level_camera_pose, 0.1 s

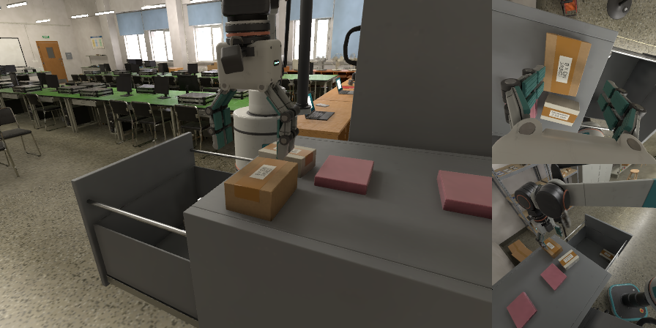R 6 151 446, 1 100 4, -88 0 48, 104. Camera 569, -1 38 92, 100 3 0
R501538361501600504412500548104

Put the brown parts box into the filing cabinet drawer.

R505538357501600501412500548104
